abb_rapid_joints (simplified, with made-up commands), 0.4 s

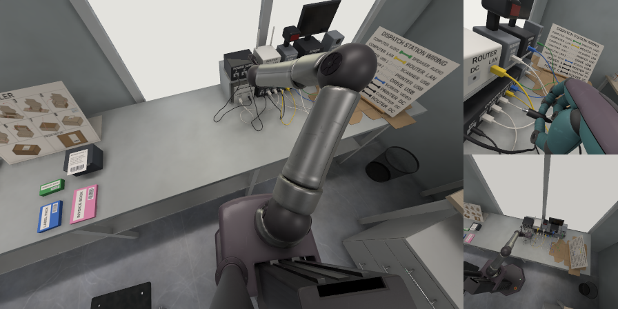R joints 27 47 38 88 81 -63 -45, 682 -148 190, 38 -18 -91, 26 -92 29, 0, tips 18 36 106, 19 56 108, 6 45 63, -10 43 56, -22 42 51. Torso joints 682. Base. Head -6 61. Camera 8 146 750, 48 -5 -87, -11 -99 0
MoveAbsJ [26.8,47.0,38.0,88.3,80.9,-63.1,-44.7], v10, fine, tool0;
g_MoveTo 0.0;
Set_thumb [17.9,35.5,105.9];
Set_index [19.2,55.6,107.8];
Set_middle [6.4,45.2,62.9];
Set_ring [-10.4,42.6,55.9];
Set_little [-22.0,42.0,51.0];
Set_torso [682.3];
Set_base [0.0,0.0,0.0];
Set_head [-6.4,60.8];

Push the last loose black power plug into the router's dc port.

MoveAbsJ [20.9,55.4,36.3,72.8,82.8,-68.7,-49.7], v200, fine, tool0;
Set_thumb [19.8,49.3,98.0];
Set_index [21.9,42.8,99.8];
Set_middle [6.4,45.2,62.8];
Set_ring [-10.7,43.1,56.3];
Set_little [-21.6,42.0,51.1];
Set_base [-0.1,0.0,0.0];
